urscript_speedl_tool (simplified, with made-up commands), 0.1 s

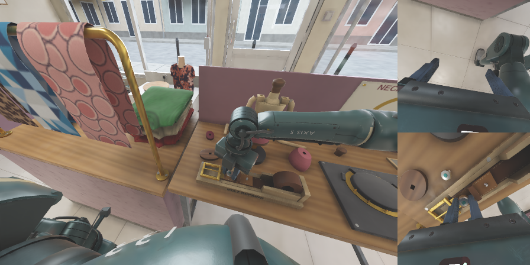R 105 393 250, 0 100 0, 76 0 -65, 24. L -309 613 76, 0 100 -1, 97 0 -26, 110. Base. Camera 1220, 0 65 76, 100 0 0

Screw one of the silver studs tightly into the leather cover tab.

right: speedl(in_tool([0.006, 0.002, 0.002, -0.01, 0.00, 2.10]), a=5)
right: rq_move(254)
left: speedl(in_tool([0.000, 0.000, 0.000, 0.00, 0.00, 0.00]), a=5)
left: rq_move(0)
set_base([0.000, 0.000, 0.00])
